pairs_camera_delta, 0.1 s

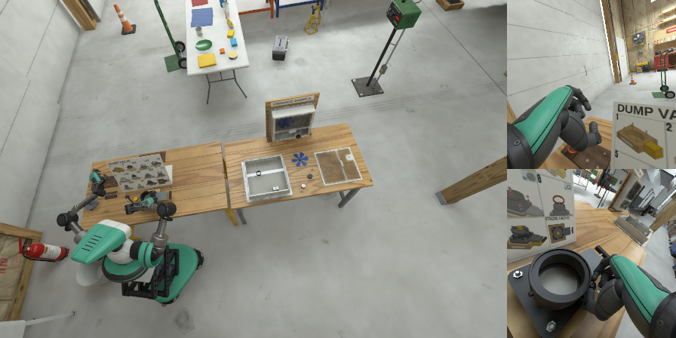R -798 267 1820, 3 27 96, 82 -55 13, 7, tips 18 31 105, 18 63 108, 6 43 72, -10 41 63, -22 39 58. L -1146 28 1732, -7 -28 96, 75 62 24, 13, tips 17 -27 106, 17 -67 108, 7 -44 74, -10 -40 66, -21 -39 60. Base. Camera 1757, -7 -45 -89

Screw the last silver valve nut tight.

R: position x=+3 y=+1 z=+6 rotation rx=-0.1 ry=+0.4 rz=-0.1 grip=+1 thumb thumb_x=+0 thumb_y=+0 thumb_z=+1 index index_x=+0 index_y=+1 index_z=+0 middle middle_x=+1 middle_y=+1 middle_z=+2 ring ring_x=+0 ring_y=+0 ring_z=+2 little little_x=+1 little_y=+0 little_z=+1 | L: position x=+1 y=-1 z=+1 rotation rx=-0.1 ry=+0.0 rz=+0.0 grip=+1 thumb thumb_x=+0 thumb_y=+0 thumb_z=+1 index index_x=-1 index_y=+0 index_z=+0 middle middle_x=+0 middle_y=+0 middle_z=+0 ring ring_x=+0 ring_y=+0 ring_z=+0 little little_x=+0 little_y=+0 little_z=+0 | base forward=+0 left=+0 turn_left=+0.0
